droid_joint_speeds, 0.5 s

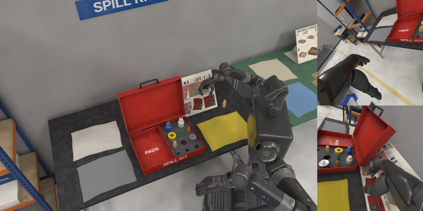R joints -18 60 42 130 77 -82 28, 333 -377 221, 2 28 -96, 100 -4 1, 36, tips 15 22 124, 24 72 125, 6 73 125, -10 40 66, -21 39 59. L joints 69 117 -41 135 102 -70 27, 267 395 337, 0 0 -100, -100 0 0, 96, tips 15 12 123, 21 -106 124, 4 -106 125, -13 -107 122, -28 -104 102. Torso joints 330. Base. Camera 341 983 1484, 17 -68 -71, -98 -19 -5

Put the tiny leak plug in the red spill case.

[-0.16, -0.27, 0.65, -0.17, 0.20, -0.42, -0.55, 0.63, 0.000, 0.000, 0.000, 0.000, 0.000, 0.000, 0.000, 0.000, 0.000, 0.000, 0.000, 0.000, 0.000, 0.000, 0.000, 0.00, 0.00, 0.00, 0.00, 0.00, 0.00, 0.00, 0.00, 0.000, 0.000, 0.000, 0.000, 0.000, 0.000, 0.000, 0.000, 0.000, 0.000, 0.000, 0.000, 0.000, 0.000, 0.000, 0.000, 0.000, 0.000, 0.000]
